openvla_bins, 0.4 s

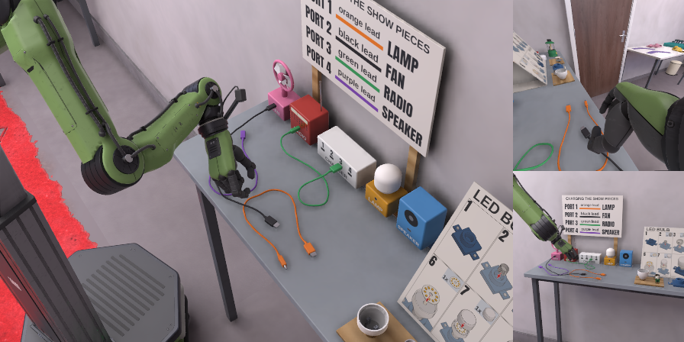R -11 34 1361, 58 63 51, -19 72 -67, 17, tips 17 24 106, 17 69 108, 6 43 74, -10 40 66. Base. Camera 1127, -8 -67 -74

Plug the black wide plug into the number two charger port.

128 138 136 130 131 137 46 128 128 128 128 128 128 128 128 128 128 128 128 128 128 128
